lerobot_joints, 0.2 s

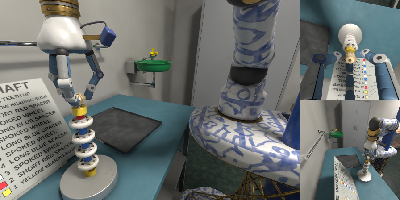R joints -84 55 -76 67 53 93 -49, 414 415 242, -1 0 -100, 36 93 -1, 26, tips 0 -21 146, 19 11 145, -19 10 146. Torso joints 535. Base. Camera 147 603 338, 41 -85 -34, -90 -44 1
{"j1.pos": -84.2, "j2.pos": 55.4, "j3.pos": -76.4, "j4.pos": 67.5, "j5.pos": 53.1, "j6.pos": 92.7, "j7.pos": -48.9, "grip.pos": 18, "thumb_x.pos": 0.0, "thumb_y.pos": -20.5, "thumb_z.pos": 145.9, "index_x.pos": 18.5, "index_y.pos": 10.9, "index_z.pos": 145.4, "middle_x.pos": -18.5, "middle_y.pos": 10.2, "middle_z.pos": 145.9, "t1.pos": 534.9, "forward.pos": 0.0, "left.pos": 0.0, "turn_left.pos": 0.0}

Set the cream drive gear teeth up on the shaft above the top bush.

{"j1.pos": -84.5, "j2.pos": 55.5, "j3.pos": -76.3, "j4.pos": 68.2, "j5.pos": 53.1, "j6.pos": 92.1, "j7.pos": -49.2, "grip.pos": 8, "thumb_x.pos": 0.0, "thumb_y.pos": -5.3, "thumb_z.pos": 138.8, "index_x.pos": 1.2, "index_y.pos": -1.0, "index_z.pos": 135.6, "middle_x.pos": -1.3, "middle_y.pos": -2.6, "middle_z.pos": 135.9, "t1.pos": 534.9, "forward.pos": 0.0, "left.pos": 0.0, "turn_left.pos": 0.0}
